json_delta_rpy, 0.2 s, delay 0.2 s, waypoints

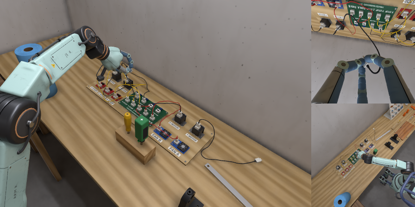R 605 212 1162, 68 -9 -73, 32 93 19, 5, tips 0 -3 144, 14 4 145, -14 4 145. Base. Camera 122 -383 1679, 54 48 -69, 69 -72 4

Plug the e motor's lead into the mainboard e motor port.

{"arm": {"position": {"x": 4.8, "y": 1.3, "z": -3.7}, "rotation": {"roll": -0.1, "pitch": 0.2, "yaw": 0.0}, "grip": 0.00, "thumb": {"thumb_x": 0.0, "thumb_y": 3.3, "thumb_z": -2.2}, "index": {"index_x": -26.0, "index_y": -5.1, "index_z": -16.0}, "middle": {"middle_x": 26.0, "middle_y": -6.0, "middle_z": -16.7}}, "base": {"forward": 29.1, "left": 14.6, "turn_left": 0.0}}
